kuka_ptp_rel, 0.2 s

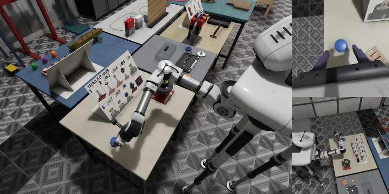R joints -6 101 -101 108 -113 78 97, 597 451 73, 47 19 -86, 37 -93 0, 74. Torso joints 600. Base. Camera 192 643 944, 44 -47 -77, -73 -68 0

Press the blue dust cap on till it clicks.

PTP_REL {A1 -0.12, A2 -0.39, A3 -0.45, A4 -0.43, A5 -0.43, A6 -0.34, A7 -0.22}
